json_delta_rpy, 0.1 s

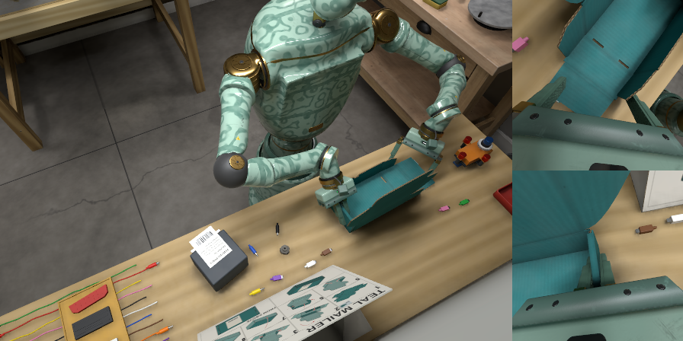R 509 -114 27, 67 5 -74, 7 -100 -1, 10. L 448 171 36, 20 -41 -89, -88 -47 2, 110. Base. Camera 814 -539 1027, -49 22 -84, 44 90 -2

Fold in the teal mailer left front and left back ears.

{"right": {"grip": 0.06}, "left": {"position": {"x": 10.9, "y": -3.5, "z": 0.0}, "rotation": {"roll": -2.5, "pitch": -1.3, "yaw": -1.7}}}
